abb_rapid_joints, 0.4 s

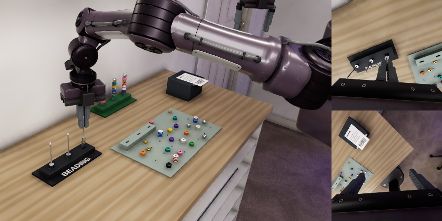R joints 139 23 -136 78 -80 47 155, 555 -229 1209, 0 0 -100, -43 -90 0, 110. L joints 109 46 -131 64 -71 23 99, 568 436 989, 0 0 -100, -14 -99 0, 3. Torso joints 789. Base. Camera -205 831 1509, 65 -59 -47, -62 -77 11
T_ROB_R: MoveAbsJ [138.6,23.4,-136.1,77.8,-79.7,46.8,155.5], vmax, fine, tool0;
T_ROB_R: g_MoveTo 110.0;
T_ROB_L: MoveAbsJ [109.0,46.2,-131.3,64.0,-70.6,23.3,98.9], vmax, fine, tool0;
T_ROB_L: g_MoveTo 3.2;
Set_torso [789.3];
Set_base [0.0,0.0,0.0];

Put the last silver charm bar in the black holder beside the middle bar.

T_ROB_L: MoveAbsJ [107.9,46.4,-131.0,64.2,-69.7,22.8,99.3], vmax, fine, tool0;
T_ROB_L: g_MoveTo 0.2;
Set_base [0.0,-0.1,0.0];
